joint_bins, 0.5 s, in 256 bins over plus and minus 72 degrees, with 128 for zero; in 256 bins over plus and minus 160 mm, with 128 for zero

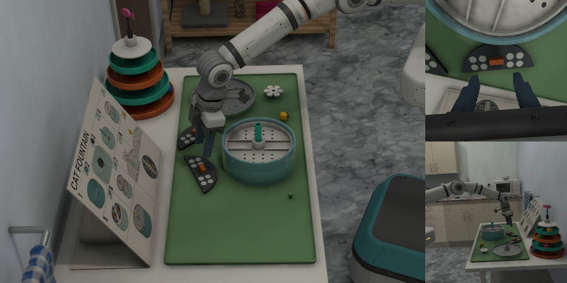R joints -50 69 45 -1 55 5, 566 599 94, 13 14 -98, -71 70 0, 48. Torso joints 545. Camera -81 1809 1241, 35 -69 -64, -91 -42 -5

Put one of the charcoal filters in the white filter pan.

128 131 128 128 125 128 110 128
